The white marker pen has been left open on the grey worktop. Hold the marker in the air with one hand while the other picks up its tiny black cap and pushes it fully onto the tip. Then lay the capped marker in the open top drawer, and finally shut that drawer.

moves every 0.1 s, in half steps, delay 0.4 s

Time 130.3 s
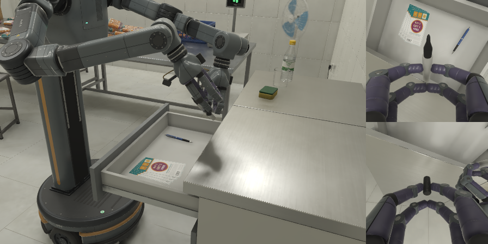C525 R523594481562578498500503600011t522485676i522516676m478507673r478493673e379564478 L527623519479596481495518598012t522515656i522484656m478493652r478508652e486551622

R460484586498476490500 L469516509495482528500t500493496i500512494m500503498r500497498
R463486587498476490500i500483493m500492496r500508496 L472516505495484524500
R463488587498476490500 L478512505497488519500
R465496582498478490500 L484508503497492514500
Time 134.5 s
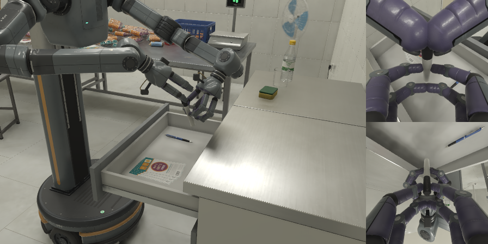C525 R505604523575562522460515591011t522485676i522516676m478507672r478493672e353561478 L511630522448577464461515591011t522514656i522484656m478493652r478507652e484565631

R500504500t500498500i500502500m500502500r500498500 L501504502
R500502500t500497500i500503500m500503500r500497500 Lt500489493i500519488m500509495r500491494
Rt500496500i500504500m500504500r500496500 Lt500492495i500514492m500504498r500496497
R498496501t500493500i500507500m500511502r500489502 L500502500t500494496i500512493m500502499r500498498
R491478499i500505500m500512503r500488503 L508520499499500498500
R480460498 L515536500500504494500
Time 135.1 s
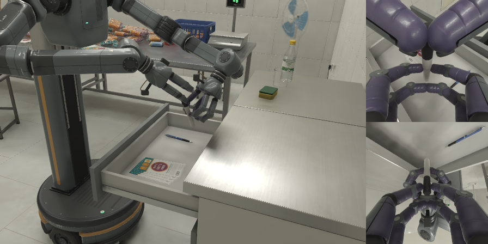C525 R505605523575562522460515591016t522483676i522518676m478509673r478491673e354562478 L511630522448577464460515591011t522514656i522484656m478493652r478507652e484566631

R456466488500506506500m500506502r500494502 L512530497502508484500
R436482477500510511500 L508512492503512475500t500491495i500514492m500506497r500494497
R430502473501510513500m500502500r500498500 L506504493501514471500t500489494i500517490m500508496r500491495
R435516473502512514500 L507504495502514473500
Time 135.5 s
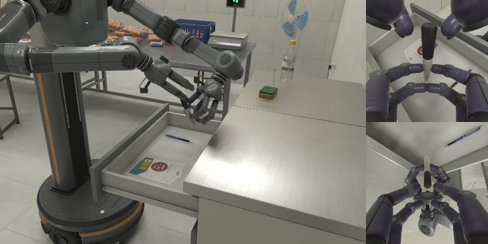C525 R503602523575562522460515591029t522476676i522524676m478520675r478480675e353560477 L512633522448578464461516591012t522515656i522484656m478492652r478508652e484565630

R436524473503512516500 L507508497502514473500t500492496i500512493m500503499r500496498
R430530467503512518500e485372511 L506508493501516471500t500493496m500502499r500497498
R424532463503514518500e484384520 L506508493502516469500
R420530460501516519500 L506506493504516468500m500503498
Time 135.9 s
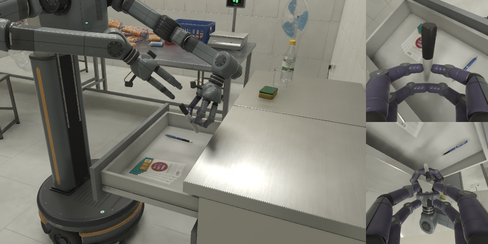C525 R490599518572568517466512593030t522476676i522525676m478524676r478476676e345539474 L514637521460586470473520594011t522515656i522484656m478493652r478507652e484564628

R416532461502516521500 L506506493502516469500t501492496i500513493m500504498r500495498
R419532462502516521500 L506510493502518469500i500512493m500503498r500496498
R421532462501514519500 L508510494502518469500t500492495i500513492m500504498r500495497
R421532462501514519500 L506508493502516469500t500492496i500512494m500503499r500496498
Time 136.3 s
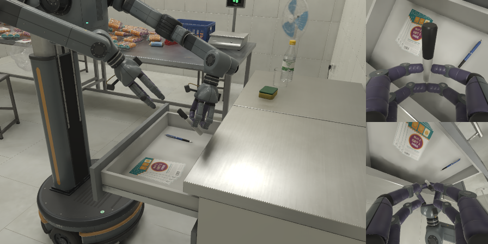C525 R474606510564576511475506597030t522476676i522525676m478524676r478476676e341511476 L516639519477594475489523597012t522515656i522484656m478492652r478508652e485563630

R419532462502516521500 L504508494503516466500t500493496r500497498
R419532462502516521500 L504510494503518466500t500492496
R419532462501514519500 L507510495502518469500i500512493
R421532462501514519500 L508510494502516469500t500493496
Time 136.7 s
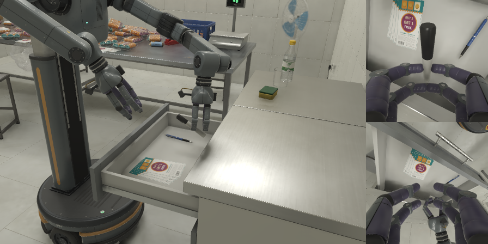C525 R456613501553585505487502599030t522476676i522525676m478524676r478476676e338494482 L519642518496598478508522597012t522515656i522484656m478492652r478508652e487561631

R421534462502516521500 L507510495502516469500
R424540463500516522500 L504510494502518469500
R434552467500516522500 L507510495502518469500
R459570474501516519500 L506514493502516469500
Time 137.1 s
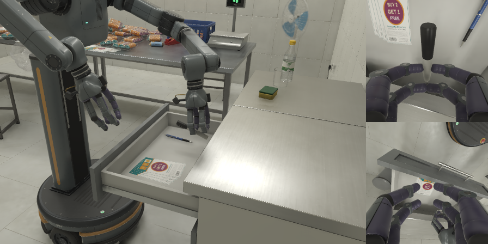C525 R437621493541591501498499600030t522476676i522525676m478524676r478476676e336486487 L521644517518596479526516595012t522515656i522484656m478492652r478508653e488559632

R480586484503514516500e543556454 L507526495503514471500
R496594491500512515500e535584449 L503548497502510480500
R507592495499510513500e521600452 L502564499500506489500i500511494
R510582498501510513500 L500566500500502496500i500512494
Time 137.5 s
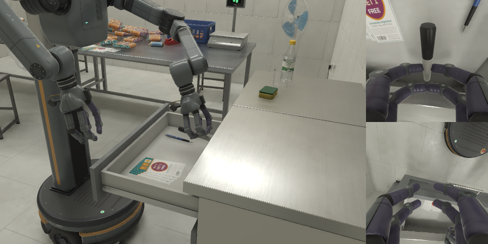C525 R421631485526596498511499599030t522476676i522525676m478524676r478476676e338483488 L523646516538590477541507591012t523515656i522484656m478492652r478508653e489557633

R508570499500510511500 L500556500t500491495i500514492m500505497r500494497
R506556500499506507500 L498542501t500489493i500516490m500508495r500492495
R504540500498504505500 L499526503i500517489m500509495r500491494
R502520499 L501516502t499492496i500512494m500503499r500496498
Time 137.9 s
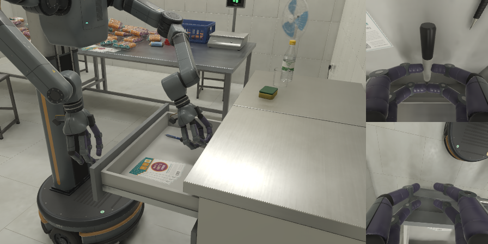C525 R421652483516599498519499598030t522476676i522525676m478524676r478476676e345500477 L524657515547584475547500588012t523515656i522484656m478492652r478508653e487559630

L503510501t499493496i500511494m500502499r500497498
R501498502500500500500 Li500512494m500503499
Lt500491495i500514492m500505497r500494496
Lt500490495i500517491m500508496r500492495
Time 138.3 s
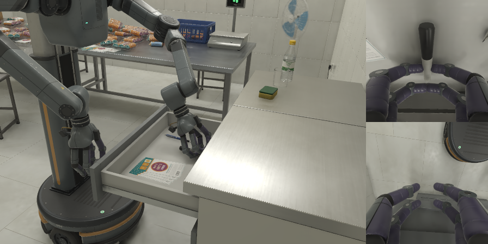C525 R422663483511599498524500597030t522476676i522525676m478524676r478476676e343519474 L524665515548584475547500588011t523515656i522484656m478493652r478507652e483564627

Lt500488493i500519489m500510494r500490493
Lt500492496i500513493m500506496r500493496
Lt500498499i500504498m500501499r500498499
L501502502t500501500i500499500m500498500r500501500
Lt500503500i500498500m500497500r500503500
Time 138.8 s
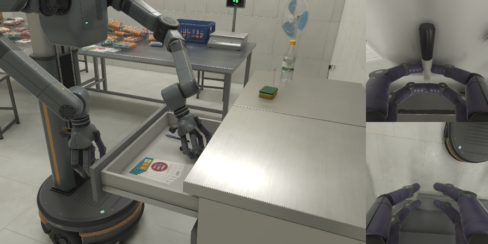C525 R422663483510599497524500597030t522476676i522525676m478524676r478476676e343520474 L524666514547584475547500588011t522515655i522484655m478493652r478507652e483564627

Lt500504500i500497500m500497500r500504500
Lt500505501i500495500m500493501r500507501
L498492501t500510500i500489500m500487502r500514502
L498470501t500510501i500488501m500487503r500513503
L500446500t500505500i500496500
L499424503t500499500i500501500m500495502
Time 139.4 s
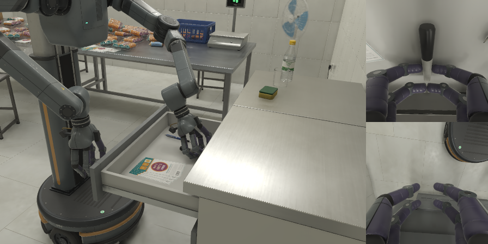C525 R422663483510599497524500597030t522476676i522525676m478524676r478476676e343520474 L524666515547584475547500588017t522518655i522482655m478490652r478510652e483564627

L492412506501502502500i500503500r500502501
L479412517501508502500
L464420528500514500500
L451430538500518500500
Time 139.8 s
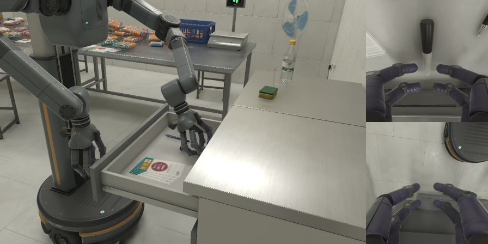C525 R422663483510599498524500597030t522476676i522525676m478524676r478476676e343520474 L524660515548584475547500588037t522528656i522471656m478477655r478523655e485562629

L442438544501520502500
L441442546503522501500
L441444544502522499500e520466557
L444448541501520502500e515466552
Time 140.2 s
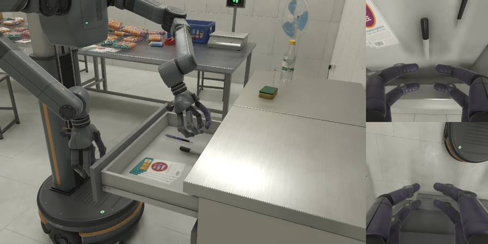C525 R422663483510599498524500597030t522476676i522525676m478524676r478476676e343520474 L519641518546584472552500585032t522526656i522474656m478475656r478525656e492554639

L449452539501518502500
L456460534501516502500
L465470525503512501500
L482484514503506501500
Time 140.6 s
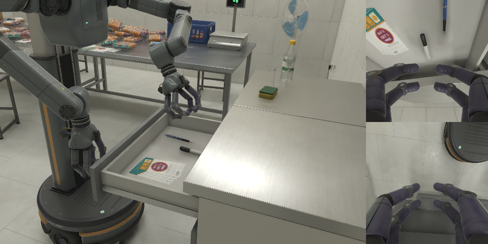C525 R422663483510599498524500597030t522476676i522525676m478524676r478476676e343520474 L506628528541584465565500576032t522526656i522474656m478475656r478525656e498547653

hold
hold
hold
R516500496 Lt500506500i500494500m500494500r500506500
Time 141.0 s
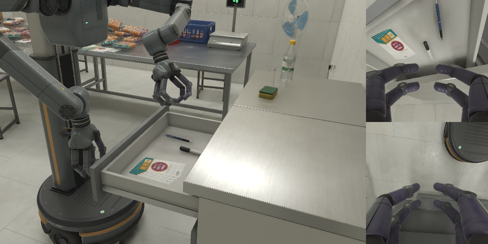C525 R422663483510599497524500597030t522476676i522525676m478524676r478476676e343520474 L497619535536584460574500567032t522526656i522474656m478475656r478525656e500542662

R530500489499500498500 Lt500510506i500486511m500485511r500515511
R531500487 Lt500516516i500483518m500483518r500517518
R528500488499500498500 Lt500523518i500477517m500477517r500523517
R529500488498500494500 Lt501518513m500484510r500516510
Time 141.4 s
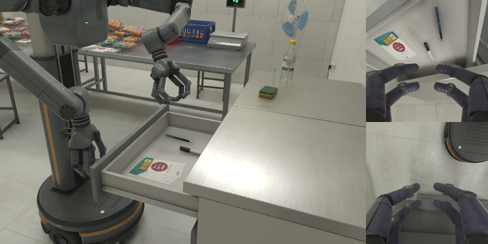C525 R422663483510599498524500597030t522476676i522525676m478524676r478476676e343520474 L496619535536585460574500567032t522526656i522474656m478475656r478525656e500542662

R541500483498500490500 Lr500510503
R554502479497500488500 Li500497501
R563500475497500488500r500498501 Lr500501500
R569502473496498486500
